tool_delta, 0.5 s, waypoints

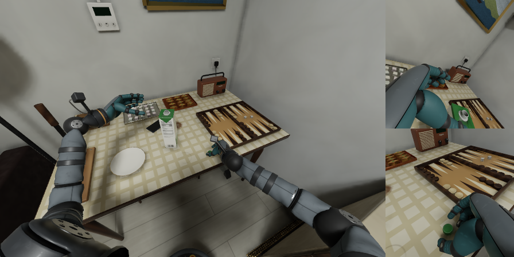R 93 524 407, -51 78 36, 57 0 82, 26, tips 15 18 124, 16 75 125, 6 43 75, -10 40 66, -21 39 59. L -217 292 466, 92 25 31, 28 16 -95, 92, tips 15 7 124, 21 -100 125, 4 -100 125, -12 -101 122, -28 -101 104. Camera 581, 0 68 74, 100 0 0

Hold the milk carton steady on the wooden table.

R500500499500500500501t500500500i500500500m500500500r500500500l500500500 L396487541465497494499t500500500r500500500l500499500
